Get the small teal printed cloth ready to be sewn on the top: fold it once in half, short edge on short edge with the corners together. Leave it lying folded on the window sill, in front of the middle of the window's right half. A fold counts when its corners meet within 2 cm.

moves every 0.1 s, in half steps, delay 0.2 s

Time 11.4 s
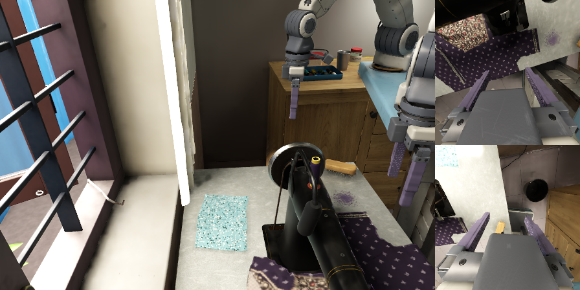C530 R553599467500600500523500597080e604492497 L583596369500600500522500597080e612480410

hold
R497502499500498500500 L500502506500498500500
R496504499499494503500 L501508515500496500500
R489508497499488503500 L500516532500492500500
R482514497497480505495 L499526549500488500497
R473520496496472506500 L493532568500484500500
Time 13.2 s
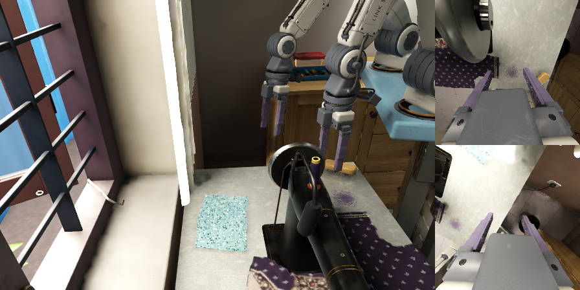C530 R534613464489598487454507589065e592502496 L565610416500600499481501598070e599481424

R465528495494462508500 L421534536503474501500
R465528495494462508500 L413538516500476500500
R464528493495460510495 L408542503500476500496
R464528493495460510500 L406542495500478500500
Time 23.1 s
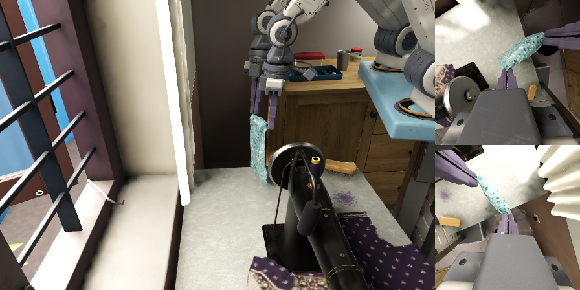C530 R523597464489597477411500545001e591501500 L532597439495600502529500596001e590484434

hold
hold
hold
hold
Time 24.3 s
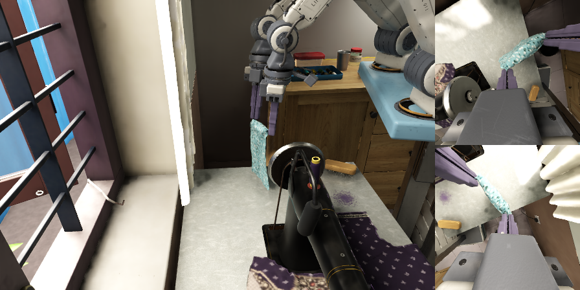C530 R523601460489597477411500545001e590503498 L532600435495600502528500596001e587485432

R458554474 L458554474498494501500
R453554478 L453554478500494500500
R451554480499500503500 L451554478500494500500
R449554481 L449554481
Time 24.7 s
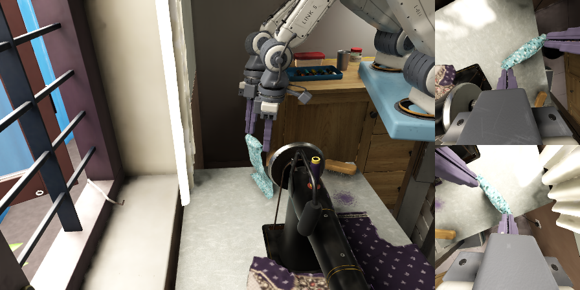C530 R517610454489597476411500545001e584513494 L527610429495600501524500597001e578491430

R449554481 L449554481501496502500
R452550482 L452550482
R457544485 L459544484
R467534490 L469534489498498501500
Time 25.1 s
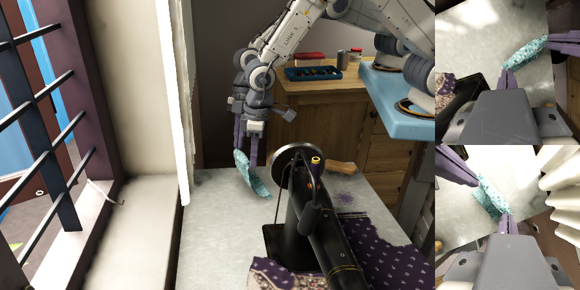C530 R508620450488596476411500545001e577526491 L518620426495600501521500598001e568500428

R479524492 L479522492
L488512496
R495504497
hold
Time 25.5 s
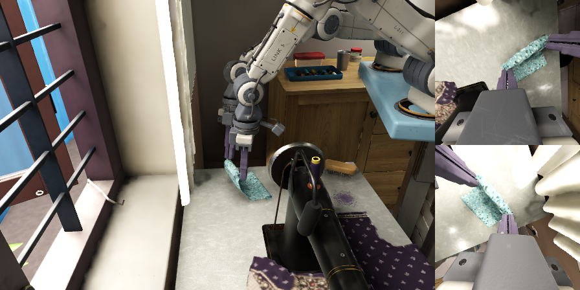C530 R502627448488596476411500545001e573539490 L511627423495600501519500598001e562507426

hold
hold
R502490499 L502490499
R502478499 L503478501
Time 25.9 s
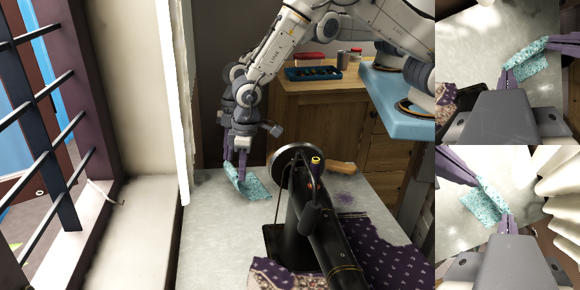C530 R501627448488596476411500545001e573540490 L511627423495600501519500598001e561508426

R503460501 L504460501500502500500
R505444503 L505444503500504500500
R510430505 L510430505
R518424509 L518424509502504499500
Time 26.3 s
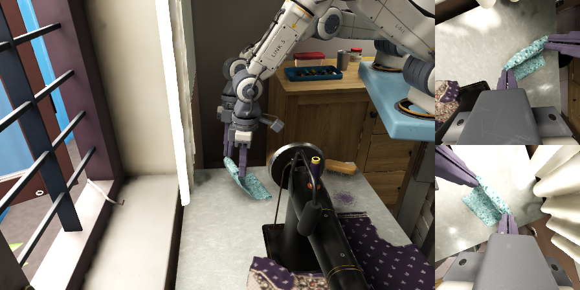C530 R502623448487596476411500545001e573538490 L511622423495600501520501598001e563505426

R533430517 L533430517501506497500
R550442524501500497500 L548442524499506498500
R568452533503500497500 L566454533499506496500
R578460538505500496500 L578460538499506496500
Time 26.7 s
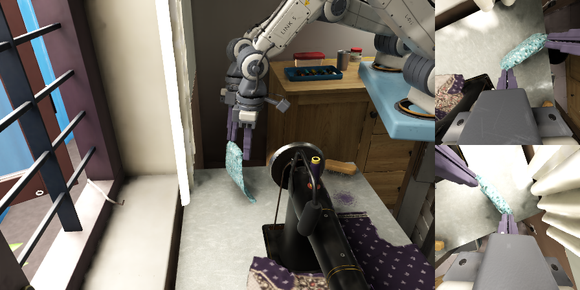C530 R506610450487596476411500545001e577526491 L515610425495600501523500597001e571497427

R583464540505500496500 L583464540498506494500
R583468540505500496500 L583468540498506494500
R578472540506500498500 L578472538
R571474536506500498500 L570474534501504496500
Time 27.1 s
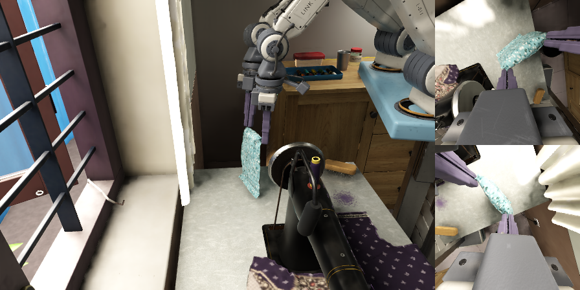C530 R519602456489597478411500545001e586509495 L529602432497600500526501596001e582489431

R555480526 L553480527501504496500
R537486517503500497500 L535486518
L520494508
R508498504
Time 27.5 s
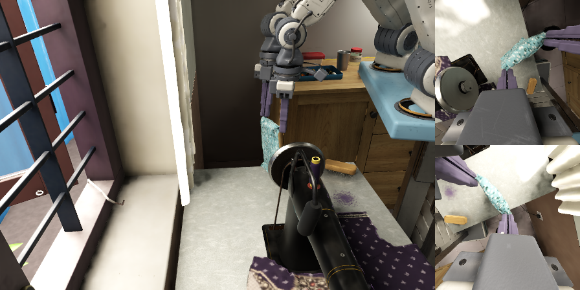C530 R531598462490598481411500545001e595498499 L541598438500600500529500596001e592483433

hold
hold
hold
hold
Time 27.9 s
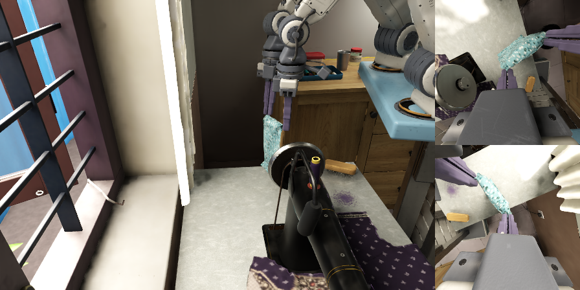C530 R533598463491598481411500545001e596497499 L542598438500600500529500596001e594482434

hold
hold
hold
hold
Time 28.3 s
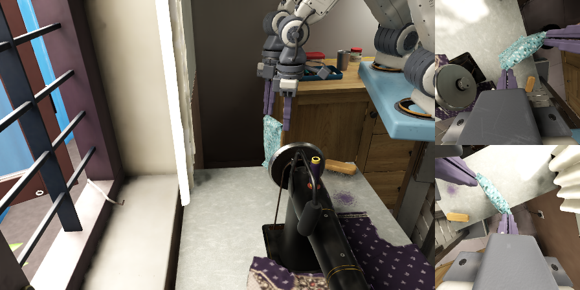C530 R533598463491598481411500545001e596497499 L542598438500600500529500596001e594482434

hold
hold
hold
hold
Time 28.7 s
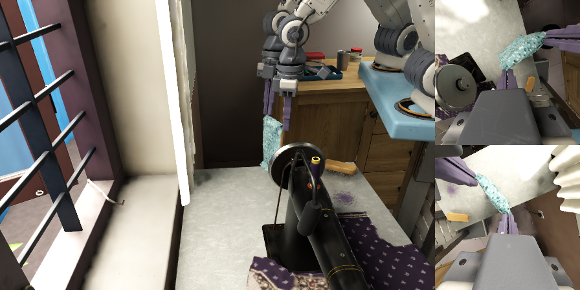C530 R533598463491598481411500545001e596497499 L542598438500600500529500596001e594482434

hold
hold
hold
hold
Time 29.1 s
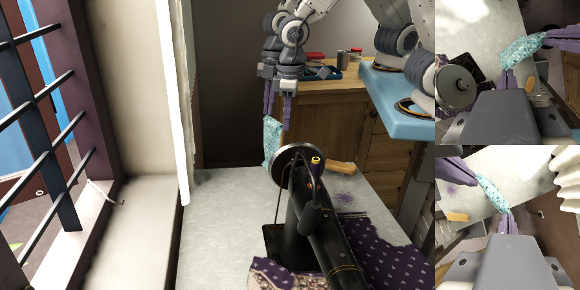C530 R533598463491598481411500545001e596497499 L542598438500600500529500596001e594482434

hold
hold
hold
hold
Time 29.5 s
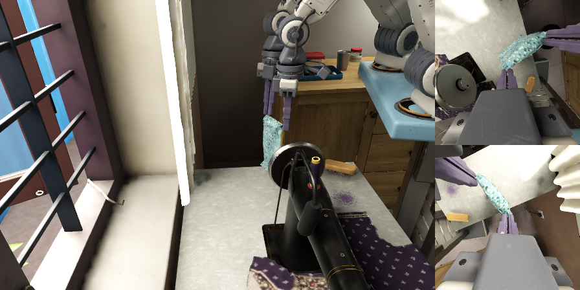C530 R533598463491598481411500545001e596497499 L542598438500600500529500596001e594482434

hold
hold
R502500506500498500500 L505500509500496500500
R502500514500492500500 L510500518500492500500
R506500525500484500500 L518500534500482500500
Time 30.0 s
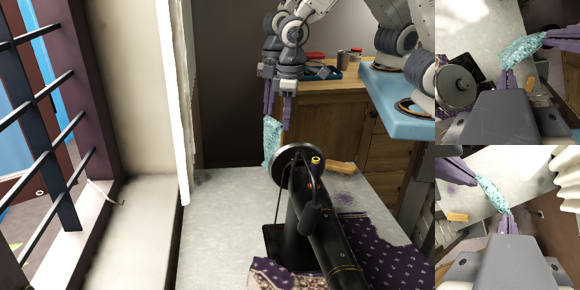C530 R533598463491598481411500545001e596497499 L542598438500600500529500596001e594482434

R507500535500476500500 L526500546500474500500
R511500547500470500500 L533500561500466500500
R513500553500466500500 L539500569500462500500
R514500554500464500500 L541500573500460500500
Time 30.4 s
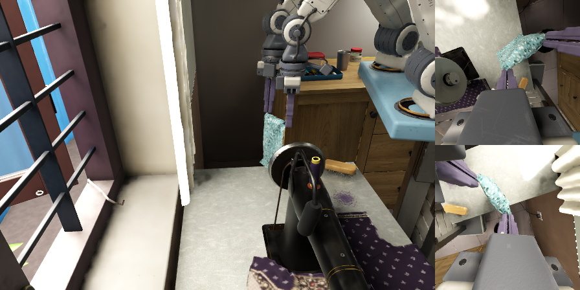C530 R534598468493598481406500535001e596496501 L546598445500600500517500599001e595482436

R514502554500464500500 L541500575500458500500
R512504555500462500500 L540502577500458500500
R514506556500460500500 L538504578502458499500
R514506554500460500500 L537506581502458499500
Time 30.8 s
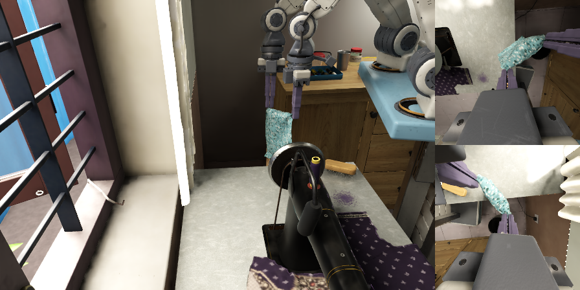C530 R536598478497598479401500513001e597494506 L553598458500600499492501600001e599481440

R515508552500460500500 L537508581502458499500
R512512551500460500500 L534512579500458500500
R511518547500460500500 L533520574500460500500
R509534535502466499500 L526534559502466499500
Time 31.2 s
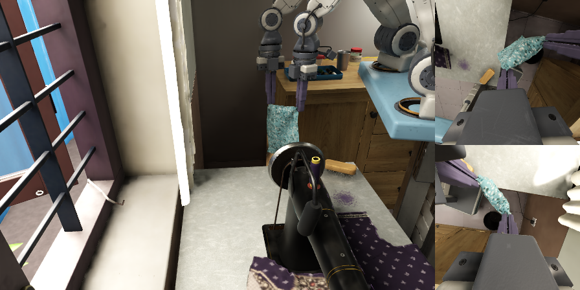C530 R539599488502598479401500488001e596494511 L560599473500600500466500594001e601481446

R509552520502474499500 L520550542502474499500
R504568501500482500500 L511568515502482499500
R499576484500490500500 L504578492500488500500
R492572463 L496574468
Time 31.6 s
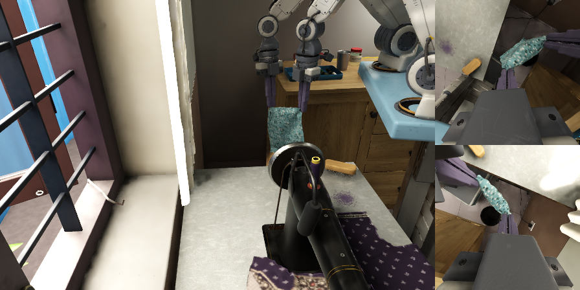C530 R540606493507598480405500468001e593496514 L564606483500600500448500585001e599484453

R487562447 L490560449
R483546434 L484544432503502501500
R481536424500502500500 L481534422500504500500
R478528421500506500500 L476528415500506500500
